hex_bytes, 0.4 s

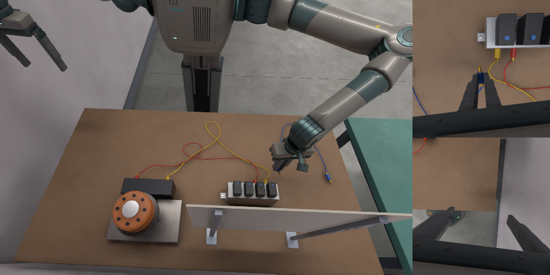R -559 448 568, 0 100 0, -99 0 16, 128. L 292 724 306, 1 100 0, -100 1 -9, 14. Base. Camera 817, 1 85 52, 100 -1 0

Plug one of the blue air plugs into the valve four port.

8028088038008008000007B9D1A8F48008198F6FF0800800800
